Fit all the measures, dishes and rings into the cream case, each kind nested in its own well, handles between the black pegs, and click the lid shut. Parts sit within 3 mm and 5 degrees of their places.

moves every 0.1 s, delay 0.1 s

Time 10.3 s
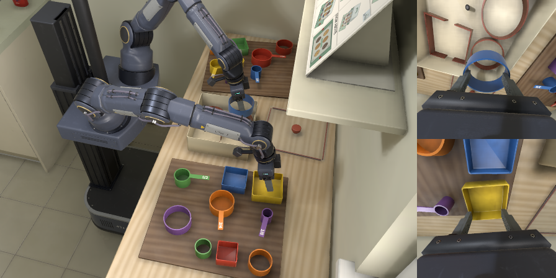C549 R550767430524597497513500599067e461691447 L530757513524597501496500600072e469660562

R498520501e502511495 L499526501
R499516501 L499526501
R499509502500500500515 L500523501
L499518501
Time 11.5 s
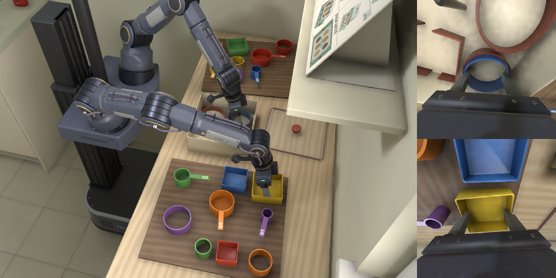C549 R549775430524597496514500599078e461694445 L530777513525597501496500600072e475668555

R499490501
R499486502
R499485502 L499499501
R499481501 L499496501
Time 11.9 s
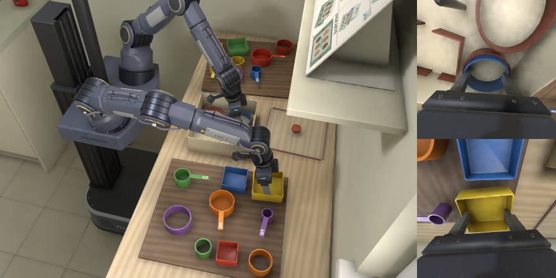C549 R549771430524597496514500599078e461693446 L530777513525597501496500600072e475668555

R499476501 L499490501
R498474503 L500478501
R497475506500501500500 L500468501500499500494
R495475509 L500460505500496501500
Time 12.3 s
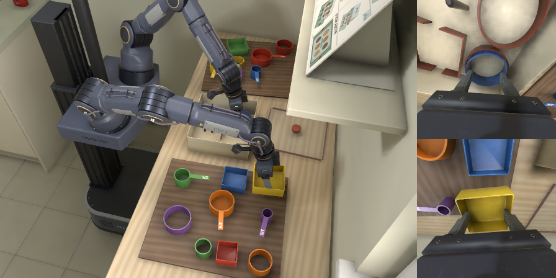C549 R549763431524597496514500599078e459689447 L530773513525597501496500600062e473666557

R493476512500501500500 L502458511499493502500
R491481517 L507469525499490502500
R490487521500501500500 L511485539500488503500
R488492523 L513494547500487503500
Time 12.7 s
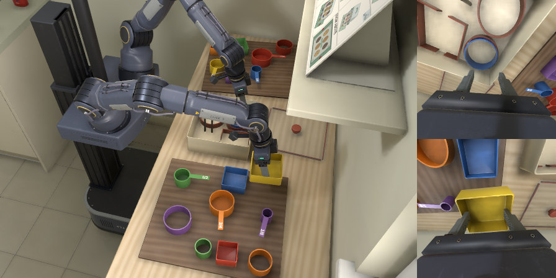C549 R546753437524597496516500599078e456681449 L532756521522597503484501599056e469659564

R487495525500501500500 L513498548499486503500
R486497527 L514499549499486503500
R487498526500501500500 L514500548499487503500
R487498526 L514500547499487503500
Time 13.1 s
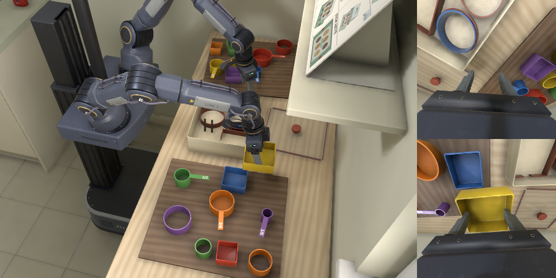C549 R541751448524597495517500598078e451674451 L539755542516599506463500593056e471658574

R486499526500501500500 L513499547499486503500
R486499526 L513499548499486502500
R487499526501501500500 L513499547498487502500
R487499526501501500500 L514499547498487502500
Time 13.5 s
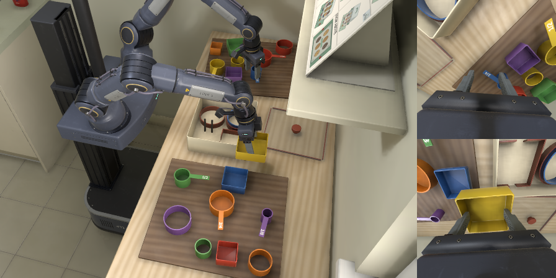C549 R535751459524597495519500598078e448668455 L545755563511599507445500583056e474659582

R486499526500501500500 L514499547498487502500
R486499525500501500500 L512499546498487502500
R487499525500501500500e496494506 L513499548498487502500
R487500524 L514500548498486502500
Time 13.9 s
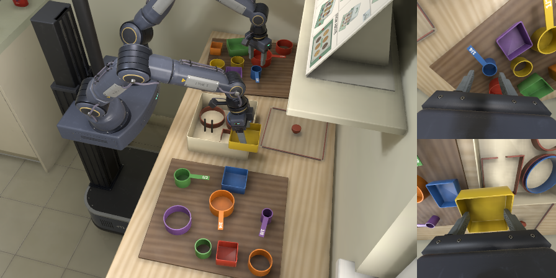C549 R530751470524597495521500598078e445663459 L551755583506600505429501571056e478661590

R488500522500501500500 L513501546498487502500
R489501520 L513502546498487502500
R490502517 L512505545498487502500
R493502513 L510512536498489501500
